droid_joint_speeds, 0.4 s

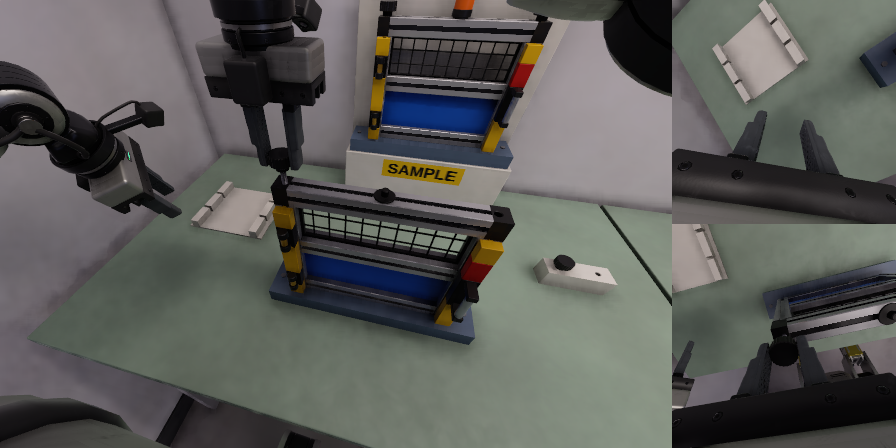R joints 118 -18 -93 57 -61 95 75, 380 163 311, 0 -1 -100, 2 -100 1, 30. L joints 129 98 -120 128 -102 79 -16, 377 390 195, 42 0 -91, -67 -68 -31, 41. Torso joints 404. Base. Head 15 45. Camera 118 21 480, 68 18 -71, 26 -97 0

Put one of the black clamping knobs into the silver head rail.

[-0.06, 0.03, -0.05, 0.10, -0.03, -0.09, 0.07, 0.81, 0.00, 0.00, 0.00, 0.00, 0.00, 0.00, 0.00, 0.63, 0.000, 0.000, 0.000, 0.000, 0.00, 0.00]
